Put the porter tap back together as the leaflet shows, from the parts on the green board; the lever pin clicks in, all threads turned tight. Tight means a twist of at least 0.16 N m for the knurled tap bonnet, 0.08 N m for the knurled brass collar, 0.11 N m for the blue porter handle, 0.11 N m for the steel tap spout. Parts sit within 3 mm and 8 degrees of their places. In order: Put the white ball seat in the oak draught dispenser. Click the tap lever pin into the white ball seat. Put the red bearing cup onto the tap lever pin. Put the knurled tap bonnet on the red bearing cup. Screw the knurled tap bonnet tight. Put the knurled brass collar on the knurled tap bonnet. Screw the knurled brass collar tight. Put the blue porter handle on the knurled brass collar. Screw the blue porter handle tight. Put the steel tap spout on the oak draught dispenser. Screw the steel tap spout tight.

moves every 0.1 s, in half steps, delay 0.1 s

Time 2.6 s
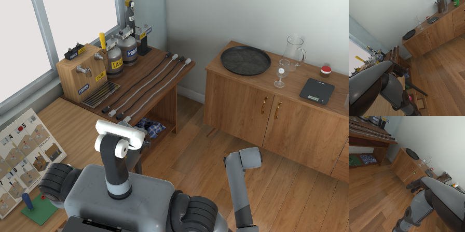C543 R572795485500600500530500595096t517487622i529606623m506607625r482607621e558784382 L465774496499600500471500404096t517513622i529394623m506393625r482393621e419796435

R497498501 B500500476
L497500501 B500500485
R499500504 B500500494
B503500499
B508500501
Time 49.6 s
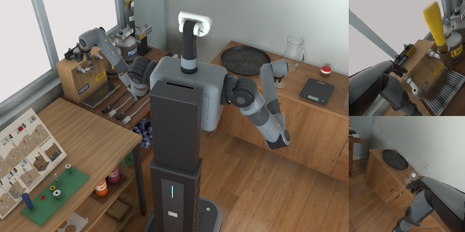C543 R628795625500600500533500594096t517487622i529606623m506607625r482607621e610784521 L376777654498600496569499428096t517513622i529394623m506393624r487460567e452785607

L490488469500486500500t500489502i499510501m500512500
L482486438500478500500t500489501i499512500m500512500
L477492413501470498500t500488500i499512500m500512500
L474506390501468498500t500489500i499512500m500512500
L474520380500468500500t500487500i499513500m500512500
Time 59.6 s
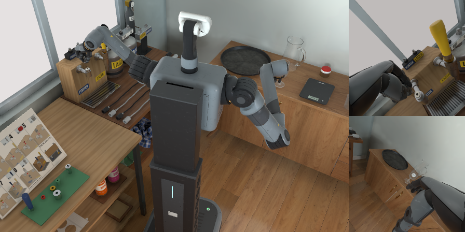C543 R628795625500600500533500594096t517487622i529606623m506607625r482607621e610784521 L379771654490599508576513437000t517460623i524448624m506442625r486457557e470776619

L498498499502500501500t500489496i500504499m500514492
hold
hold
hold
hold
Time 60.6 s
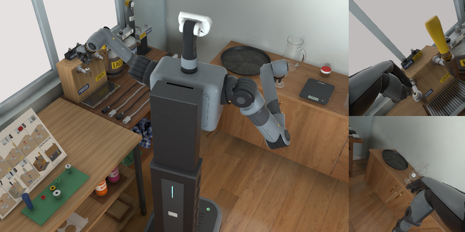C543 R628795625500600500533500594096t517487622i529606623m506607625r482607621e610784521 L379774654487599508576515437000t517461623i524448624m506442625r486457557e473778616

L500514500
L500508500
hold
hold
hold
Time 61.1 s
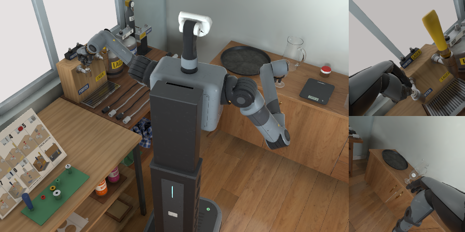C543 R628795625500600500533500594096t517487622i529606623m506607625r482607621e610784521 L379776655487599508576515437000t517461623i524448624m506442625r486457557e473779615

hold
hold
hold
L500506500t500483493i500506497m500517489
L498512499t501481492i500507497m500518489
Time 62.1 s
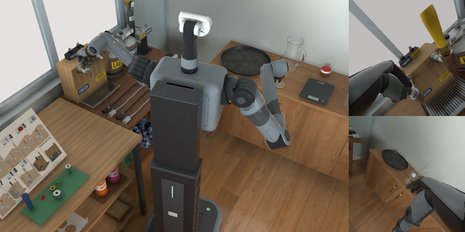C543 R628795625500600500533500594096t517487622i529606623m506607625r482607621e610784521 L379778655486599509576516437000t516460622i524448624m506442625r486457557e474780614

L500524500
L500528500
L498524499
L500518500t501482493m500520488
hold
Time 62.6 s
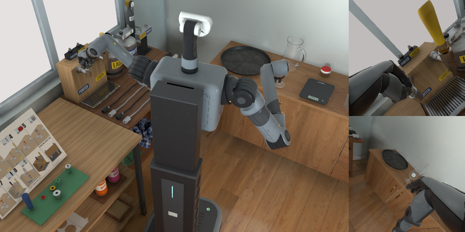C543 R628795624500600500533500594096t517487622i529606623m506607625r482607621e610784521 L379780655485599509576517437000t517459622i524448624m506441625r486457557e475781613

hold
L498510499
L498504499
L498498499
L500492500
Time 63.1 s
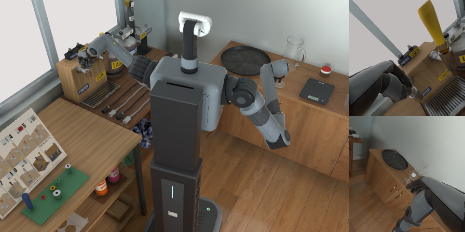C543 R628795625500600500533500594096t517487622i529606623m506607625r482607621e610784521 L379780655486599508576516437000t516460622i524448624m506442625r486457557e475781613

L500490500
hold
Lt504477490i499509496m500513494
hold
Lt503482493i500506498m500510496
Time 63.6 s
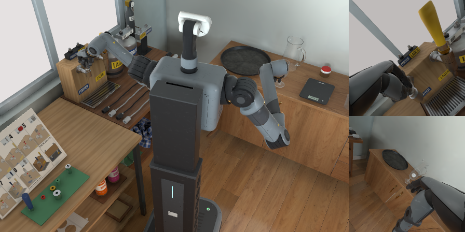C543 R627795625501600500533500594096t517487622i529606623m506607625r482607621e610784521 L379780655487599508576515437000t517459623i524450623m506442625r486457557e474781613

Lt500495498i500502499m500504498
Lt499502500i500499500m500500499
Lt499503500i500498500m500499499
Lt499503500i500497500m500498499
Lt500502500i500497500m500498499
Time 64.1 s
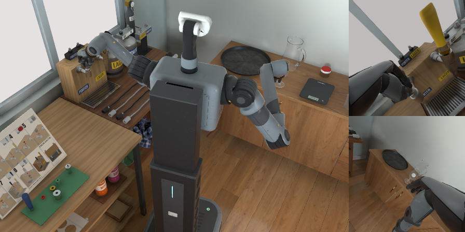C543 R628795625501600500533500594096t517487622i529606623m506607625r482607621e610784521 L379779655486599508576516437001t516462623i524449623m506440625r486457557e474780614

Lt500506500i501491501m500495500r500501501
Lt500511500i502483501m500490500r500501505
Lt500514501i502479501m500488500r500503507
Li501487501m500492500r500502507
Lt500506500r500501505
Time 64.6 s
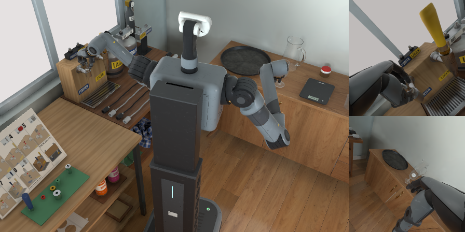C543 R627795625500600500533500594096t517487622i529606623m506607625r482607621e610784521 L379779655487599508576516437030t516475623i526429624m506429625r487459563e474780614

hold
L500498500
L500490500
L500476500
L500456500
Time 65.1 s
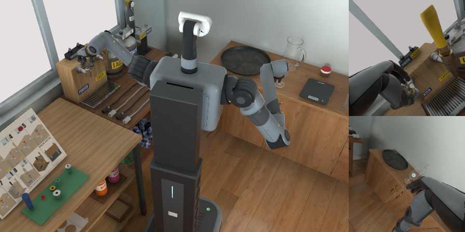C543 R627795625500600500533500594096t517487622i529606623m506607625r482607621e610784521 L379777655487599508576515437035t516479623i526427625m506427625r487460566e474780614

L499442497
L498448499
L500462500
L500480500
hold
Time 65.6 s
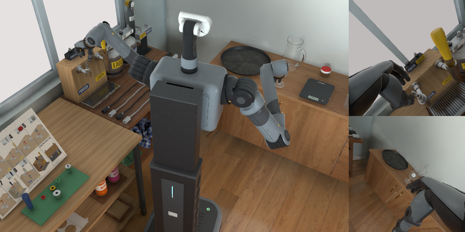C543 R628795625500600500533500594096t517487622i529606623m506607625r482607621e610784521 L379765654487599508576516437035t516479623i526427625m506427625r487460566e469775620

hold
hold
hold
hold
hold
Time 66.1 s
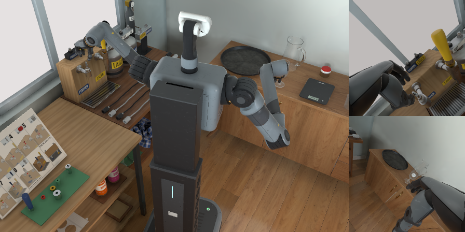C543 R628795625500600500533500594096t517487622i529606623m506607625r482607621e610784521 L379765655487599508576515437035t516479623i526427625m506427625r487460566e469775620

Lt500502501i500499501m500501500
Lt501509502i501491502m500510495
Lt501520501i502479501m500524478
Lt500527499i502475499m500525463
Lt500524497i502479497m500516461
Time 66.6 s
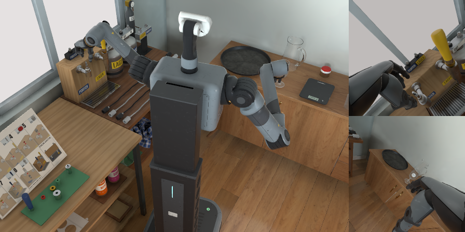C543 R628795625500600500533500594096t517487622i529606623m506607625r482607621e610784521 L379765655487599508576515437048t517493625i527411627m506446609r487460566e469775620

Lt500515497m500506477
Lm500501489
Lm500500495
Li500499500
L498500493500496500500t500495501i499509501
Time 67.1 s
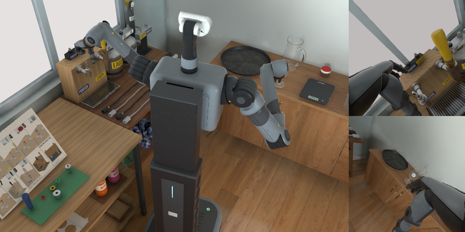C543 R628795625500600500533500594096t517487622i529606623m506607625r482607621e610784521 L379765655487599508576515437071t517513622i529395624m506456576r487460566e469775620

L493502478500486500500t500489502i498515501
L489512455499470497500t500489501i499514499
L486526429499454497500t500489499i499511492
L484538409499446497500t500489494i499512486
L486548393498444495500t500487486i499511486
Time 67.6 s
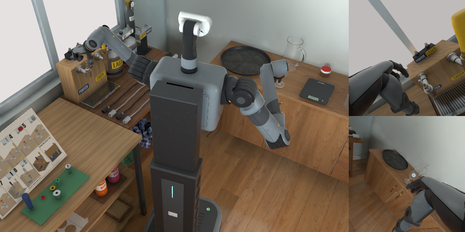C543 R628795625501600500533500594096t517487622i529606623m506607625r482607621e610784521 L376769642487599504590514459046t517498623i527416620m506456575r487460566e471777618

L490556388498446495500t500488486i499510492
L492562388499450497500t500490490i499509497
L492562388499454497500t500490496i499504500e529516468
L490560388499458497500t500498499i500503499e532492499
L489560390499460497500t501496499i500507498m500500498r500500499e531468531
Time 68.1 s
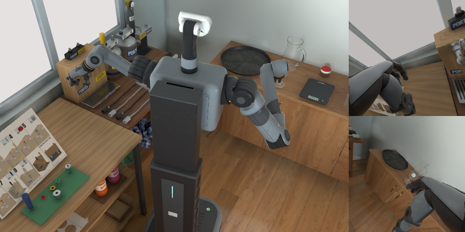C543 R628795625501600500533500594096t517487622i529606623m506607625r482607621e610784521 L373786608490599499599510509020t517479608i526430609m506456575r487460566e480782609

L488560389499462497500t500498500i500501500m500501500r500500501e516456549
L486558388499464497500i500499501m500500501r500500501e492460550
L484558386499464497500t500496499i500503499m500500499r500500499e471488526
L481556384499464497500t500499500i500499500m500499500r500500501e451500516
L477550383499466497500r500500501e438502511
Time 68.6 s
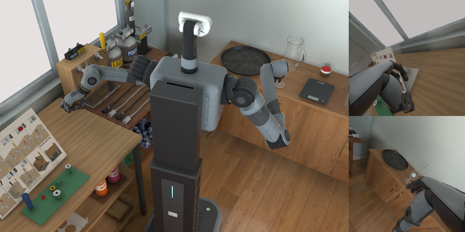C543 R628795625500600500533500594096t517487622i529606623m506607625r482607621e610784521 L370801580493600496592508539014t517476607i526434608m506456574r487460566e478776617

L476548385501466498500i500497501m500500501r500500501e429512495
L474546384501464498500e428528476
L472542383501462498500e426538458
L471538381501462498500
L469536380501460498500
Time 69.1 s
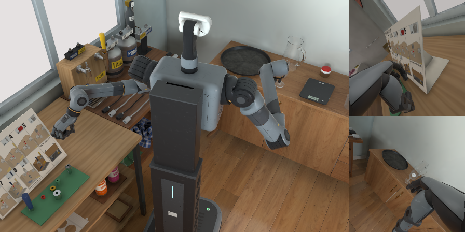C543 R628795625500600500533500594096t517487622i529606623m506607625r482607621e610784521 L363814548497600496573505568016t517476608i526431609m506456575r487460567e459781613

L469534382502458501500
L469534382502456501500e434532414
L469534382503456499500e454548376
L469536380503454499500e462542360
L469536380502454501500e462526358
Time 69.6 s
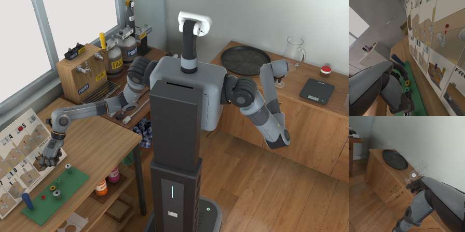C543 R627795625500600500533500594096t517487622i529606623m506607625r482607621e610784521 L355823515500600498540502592016t517476608i526431609m506456575r487460567e439790592

L470538389502456501500e465508364
L473542400502458501500e466492377
L480536420502466501500e472484402
L487524448501478503500e484486434
L493514474499488502500e494492464
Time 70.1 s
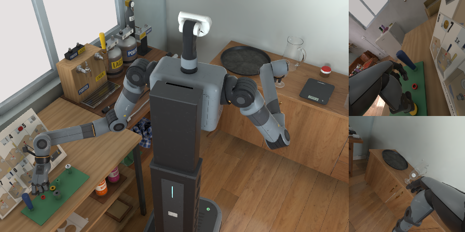C543 R627795625500600500533500594096t517487622i529606623m506607625r482607621e610784521 L348834489501600500503500600016t517476608i526431609m506456575r487460567e429791557

hold
hold
hold
L500500500
hold
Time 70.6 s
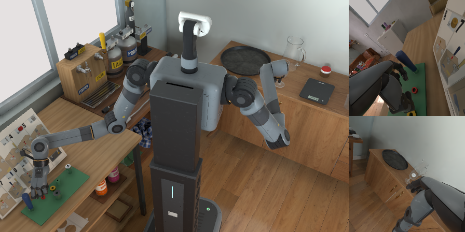C543 R628795625500600500533500594096t517487622i529606623m506607625r482607621e610784521 L347835487500600500500500600016t517476608i526431609m506456575r487460567e428790553

hold
hold
L500510500
L501524498
L501538496
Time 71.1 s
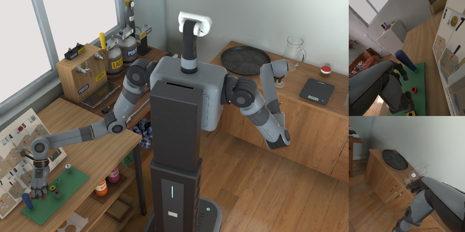C543 R628795625500600500533500594096t517487622i529606623m506607625r482607621e610784521 L347836487500600500500500600016t517476608i526431609m506456575r487460567e428790552

L501544498
L501538498
L501526498
L500514500
hold
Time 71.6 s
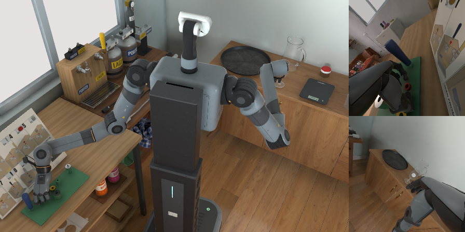C543 R627795625500600500533500594096t517487622i529606623m506607625r482607621e610784521 L348846486500600500500500600016t517476607i526431609m506456575r487460567e428790551

hold
hold
hold
hold
hold
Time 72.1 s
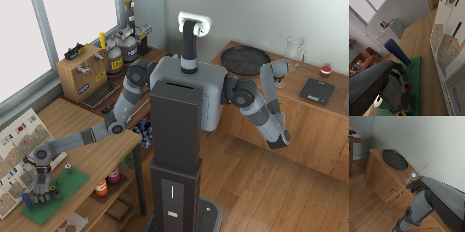C543 R628795625500600500533500594096t517487622i529606623m506607625r482607621e610784521 L348846486500600500500500600016t517476607i526431609m506456575r487460567e428790551

Lt500495500i500505500
hold
Li500505500
Li500505500
Li500505500
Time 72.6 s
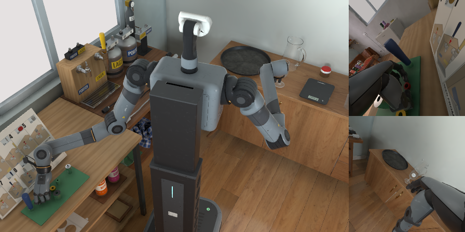C543 R628795625500600500533500594096t517487622i529606623m506607625r482607621e610784521 L348846486500600500500500600009t517472608i525436609m506456575r487460567e428790551

Lt500498500i500505500
Lt500497500i500505500
Lt500500499i500501499r500500499
Lt501498499i500502498m500500497r500500497
hold
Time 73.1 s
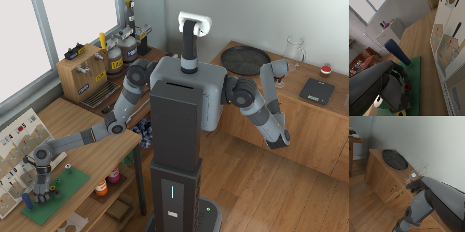C543 R628795625500600500533500594096t517487622i529606623m506607625r482607621e610784521 L348846486500600500500500600007t517471607i525441609m506456575r487460567e428790551

L500496500t501496499i500503499m500500497r500500497
L500490500m500500497r500500497
L500486500t500496499i500504499m500500497r500500497
L500482500m500500497r500500497
L500480500m500500497r500500497
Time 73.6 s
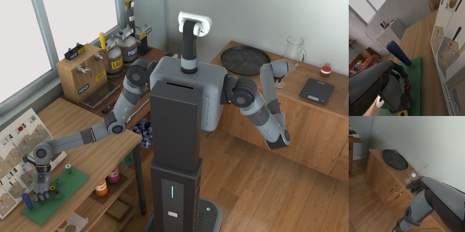C543 R627795625501600500533500594096t517487622i529606623m506607625r482607621e610784521 L348844486500600500500500600006t517470607i525441609m506456570r487460562e429790552

L500478500
L500480500m500500497r500499498
hold
hold
hold
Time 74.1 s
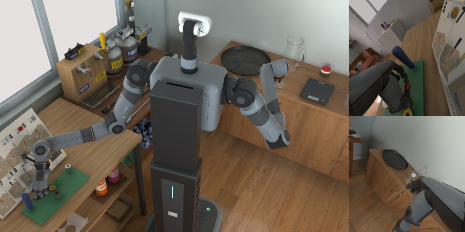C543 R628795625500600500533500594096t517487622i529606623m506607625r482607621e610784521 L348840486500600500500500600005t517470607i525441609m506456565r487459558e429790552

L502488507500508500500
L505474521500518500500
L510458548500532500500
L513446575500544500500
L512442596502548501500
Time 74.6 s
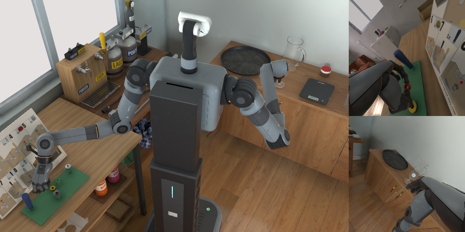C543 R627795625501600500533500594096t517487622i529606623m506607625r482607621e610784521 L349833494500600500518500598005t517470607i525441609m506456565r487459558e434793555

L511444610503548499500
L510448617501546498500
L509454620501544498500
L508458622501540498500
L508458622503538499500
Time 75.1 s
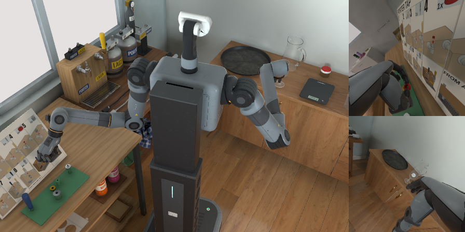C543 R628795625501600500533500594096t517487622i529606623m506607625r482607621e610784521 L352817528500600499561501579005t517470607i525441609m506456565r487459558e450798568

L511458621503536499500
L513460622500534500500
L513460622500532500500
L516456619503530499500
L521454616503528499500
